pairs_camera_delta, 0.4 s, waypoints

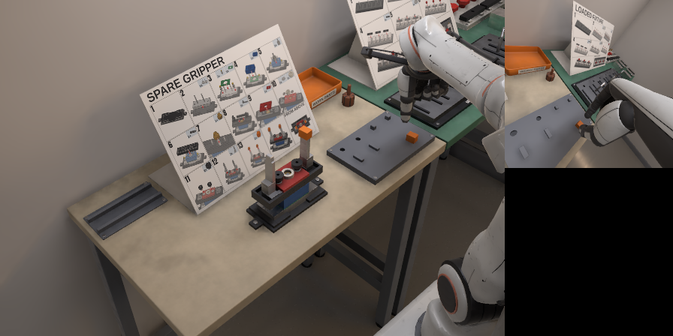R 374 -140 1356, 3 74 67, 41 -62 67, 7, tips 22 46 177, 22 87 178, 9 62 105, -14 57 94, -30 55 85. Base. Camera 942, -4 -74 -67

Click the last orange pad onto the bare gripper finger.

position x=+26 y=+8 z=+27 rotation rx=+0.2 ry=+11.0 rz=+9.3 thumb thumb_x=+0 thumb_y=+0 thumb_z=+0 index index_x=+1 index_y=-1 index_z=+0 middle middle_x=+0 middle_y=+0 middle_z=+0 ring ring_x=+0 ring_y=+0 ring_z=+0 little little_x=-1 little_y=+1 little_z=-1 | base forward=+0 left=+0 turn_left=+0.0
